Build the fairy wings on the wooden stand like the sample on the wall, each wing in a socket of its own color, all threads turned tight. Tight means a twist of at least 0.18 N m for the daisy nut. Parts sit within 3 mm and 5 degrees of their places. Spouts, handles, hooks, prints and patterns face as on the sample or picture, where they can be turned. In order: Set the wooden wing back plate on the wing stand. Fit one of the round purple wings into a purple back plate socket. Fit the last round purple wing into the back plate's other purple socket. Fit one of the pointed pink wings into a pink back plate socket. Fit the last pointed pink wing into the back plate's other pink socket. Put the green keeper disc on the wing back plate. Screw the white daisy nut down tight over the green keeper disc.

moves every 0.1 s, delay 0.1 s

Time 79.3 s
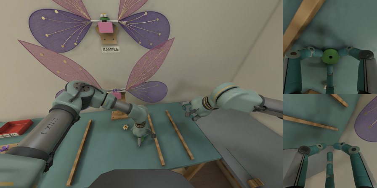C534 R565593348490582556503444583023t500481646i517510646m484509646e632550282 L497648337500600501492501400041t500531634i524486632m477487631e439551324 E500534

L498486499
L497477500501501500500
L493465503503501499500
L488456506506502499500t500493497i492506496m507504497
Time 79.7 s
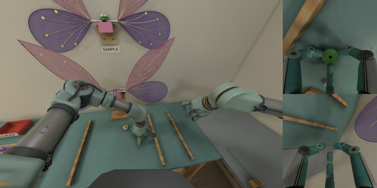C534 R565593348490582556503444583023t500481646i517510646m484509646e632550282 L497644337500600501492501400041t500531634i524486632m477487632e437546323 E500534

L481447509509503498500
L475441513512504497500
L470437515514505497500
L467436516514505497500
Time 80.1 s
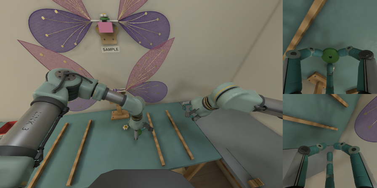C534 R565593348490582556503444583023t500481646i517510646m484509646e632550282 L492630340502600509489509401041t500530633i525486632m477487632e431537321 E500534

L466435515512506498500
L465435514509506499500
L464435514507506500500
L463437516504505501500
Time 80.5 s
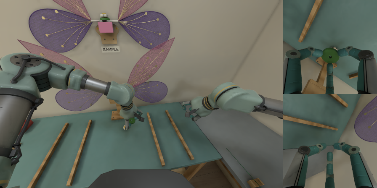C534 R565593348490582556503444583023t500481646i517510646m484509646e632550282 L482610346506597523484523404041t500530633i525486632m477487632e417524313 E500534

L463438519501505502500
L463440524498505502500
L463442529495505503500
L464445534492505503500m506505497
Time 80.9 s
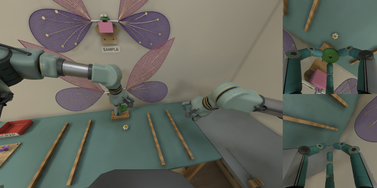C534 R565593348490582556503444583023t500481646i517510646m484509646e632550282 L471590352505597525478525406041t500530633i525486632m477487632e407516305 E500534

L468450540490506504500
L472457544488506504500
L480469546488505504500
L486480545488504504500
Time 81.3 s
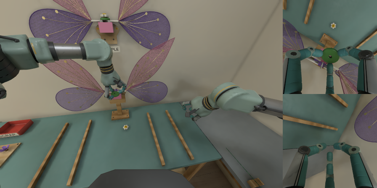C534 R565593348490582556503444583023t500481646i517510646m484509646e632550282 L460574364503599515472515405041t500530633i525486632m477487632e409513304 E500534

L493490538491503503500e550523529
L497496528493503502500e542525523
L498499515
hold
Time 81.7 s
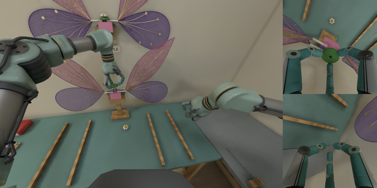C534 R565594348490582556503444583023t500481646i517510646m484509646e632550282 L456570376500600502467502406041t500530633i525486632m477487632e423518312 E500534

L498499501
hold
hold
Lt500493497i492507496m506504498
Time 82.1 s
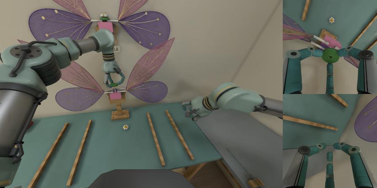C534 R565593348490582556503444583023t500481646i517510646m484509646e632550282 L456570378500600501466501406041t500530633i525486632m477487632e426520314 E500534

hold
hold
hold
hold
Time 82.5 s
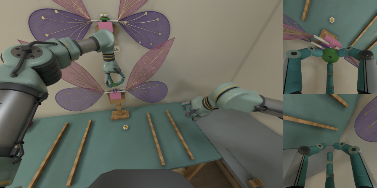C534 R565593348490582556503444583023t500481646i517510646m484509646e632550282 L456570379500600501466501406041t500529633i525487633m476487633e426520314 E500534

L498498497
hold
Li490505495m507504496
hold
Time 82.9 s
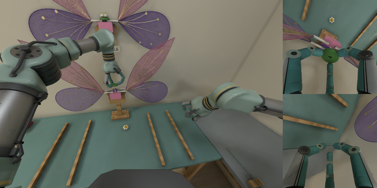C534 R565593348490582556503444583023t500481646i517510646m484509646e632550282 L456570378500600501466501406041t500529633i525487633m476487634e426520314 E500534

L499499498
hold
hold
L499500498502500500500
L499501498504500500500
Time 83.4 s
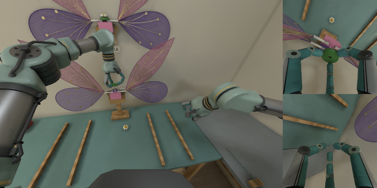C534 R565593348490582556503444583023t500481646i517510646m484509646e632550282 L456570378500600501466501406040t500529633i525487633m476487634e426520314 E500534

L499503497507500500500t500495498i490504495m508504496
L499505497510499501500
L499507496512499501500
L500508497513499501500
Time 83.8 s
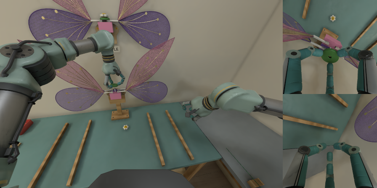C534 R565593348490582556503444583023t500481646i517510646m484509646e632550282 L456571378499600507467506406040t500529633i525487633m476487634e422519312 E500534

L500509497511500500500
L499509498508500500500
L499508498505500500500
L499507498
